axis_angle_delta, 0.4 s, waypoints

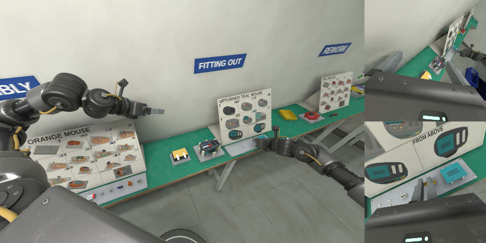R 751 -232 51, 69 33 -64, 43 -90 0, 10. L 503 309 321, 77 -37 -52, -31 -93 21, 110. Base. Camera 129 29 642, 70 26 -66, 35 -94 0

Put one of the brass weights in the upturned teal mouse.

right position: -2.6 4.1 5.2; rotation: -0.25 0.33 0.91 3.9; gripper: 0.0
left position: 0.0 0.0 0.0
base: 0.0 0.0 0.0
